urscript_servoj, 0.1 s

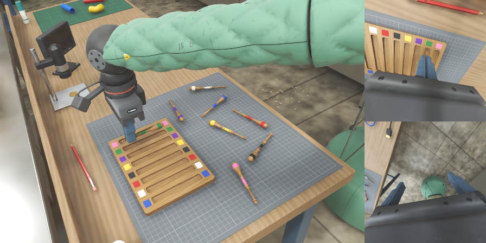R joints 90 23 -64 100 94 -115 78, 725 13 224, 0 0 -100, 0 -100 0, 110. L joints -53 122 40 79 109 -75 56, 835 651 47, 3 4 -100, 71 -70 0, 2. Torso joints 460. Camera 549 1073 501, 26 -71 -66, -96 -27 -9
servoj([1.5656, 0.3992, -1.1167, 1.7404, 1.6385, -2.0140, 1.3529]) # right
rq_move(0) # right
servoj([-0.9308, 2.1225, 0.6919, 1.3833, 1.9012, -1.3058, 0.9808]) # left
rq_move(249) # left
set_torso([0.460])

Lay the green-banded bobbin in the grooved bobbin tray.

servoj([-0.9411, 2.1216, 0.6914, 1.3848, 1.8999, -1.2909, 0.9776]) # left
rq_move(254) # left
